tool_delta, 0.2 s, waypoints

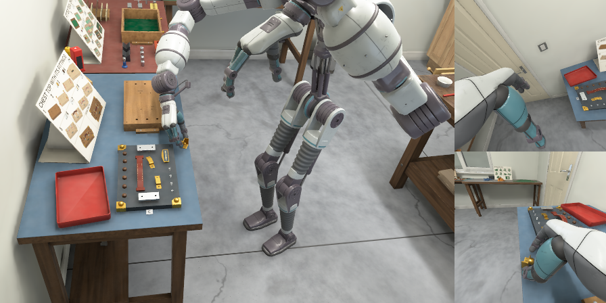R -81 1073 1340, 47 87 -14, -24 -3 -97, 26, tips 21 25 153, 22 90 155, 9 54 93. L 112 490 859, 0 100 0, 86 0 51, 119, tips 21 14 152, 30 -130 154, 6 -130 154. Base. Camera 1906, 6 64 77, 99 -10 0

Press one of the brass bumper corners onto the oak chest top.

R497500506499500500499t500501500i500500500m500500499 L500500500 B500500500
